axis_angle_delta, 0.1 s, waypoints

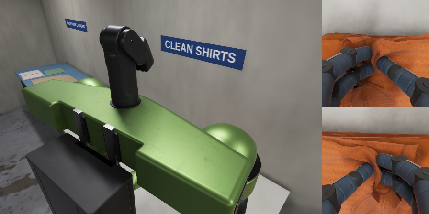R 568 -87 87, 31 -1 -95, -95 -7 -31, 3, tips 0 -11 147, 12 10 147, -12 10 147. L 566 135 87, 18 11 -98, 98 -2 17, 3, tips 0 10 146, 12 -12 147, -12 -8 147. Base. Camera -230 -293 1017, 70 51 -50, 59 -81 -1

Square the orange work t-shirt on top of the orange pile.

right position: -0.2 0.0 -0.1; rotation: -0.10 -0.88 0.47 0.8; gripper: 0.0; thumb: 0.0 0.6 -0.1; index: 0.0 -0.7 -0.1; middle: 0.0 -0.7 -0.1
left position: -0.2 0.0 -0.1; rotation: 0.47 0.81 0.34 0.1; gripper: 0.0; thumb: 0.0 -0.6 -0.1; index: 0.0 0.6 -0.1; middle: 0.0 0.7 -0.1
base: 0.0 0.0 0.0
